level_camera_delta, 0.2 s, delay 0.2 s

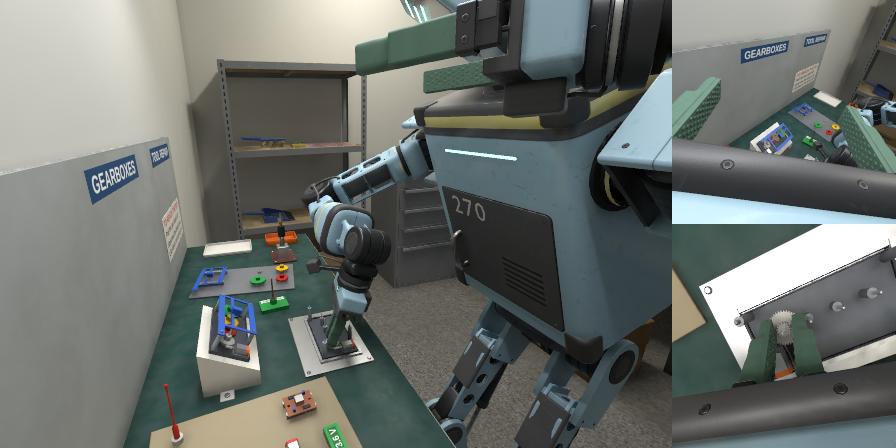R -17 426 582, -35 94 -3, -11 -1 99, 16. L 64 -39 305, -79 7 61, 61 6 79, 110. Base. Camera 460, -1 30 95, 100 2 0

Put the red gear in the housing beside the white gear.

R491456520500499500500 L500500500 B500500500
